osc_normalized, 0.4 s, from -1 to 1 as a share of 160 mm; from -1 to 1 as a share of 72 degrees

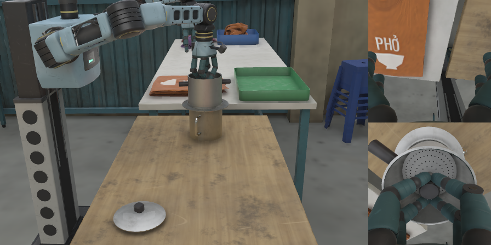R 540 -91 215, 0 0 -100, -63 -78 0, 0, tips 20 -6 129, 19 10 130, -19 6 129, -19 -6 128. L 475 237 269, 2 2 -100, 11 -99 -2, 112, tips 19 79 123, 19 -79 124, -19 -78 124, -19 78 124. Base. Camera 558 -1418 557, -7 93 -36, 100 6 -3

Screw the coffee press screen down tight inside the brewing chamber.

[-0.004, 0.000, -0.003, 0.001, -0.002, -0.664, 1.00, -0.001, -0.019, 0.010, 0.000, 0.019, 0.008, 0.000, 0.020, 0.008, 0.000, -0.016, 0.008, 0.000, 0.000, 0.000, 0.000, 0.000, 0.000, -1.00, 0.000, 0.000, 0.000, 0.000, 0.000, 0.000, 0.000, 0.000, 0.000, 0.000, 0.000, 0.000, 0.000, 0.000, 0.000]
